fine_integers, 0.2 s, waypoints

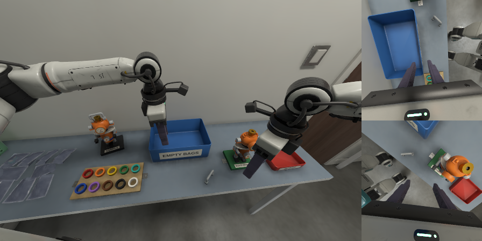R 415 -175 153, -1 0 -100, 77 -64 0, 79. L 446 151 179, 3 -7 -100, -94 -35 -1, 40. Base. Head 13 40. Camera 153 19 528, 75 17 -64, 23 -97 0
41503,-17478,15287,28411,13370,-122,7881,44626,15115,17859,25482,-17698,1027,4039,0,0,0,2296,6994

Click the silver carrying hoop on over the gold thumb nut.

41420,-6414,10810,27728,14868,42,7881,42110,25105,17753,25647,-17981,333,4038,-1,4,-3,2298,6994
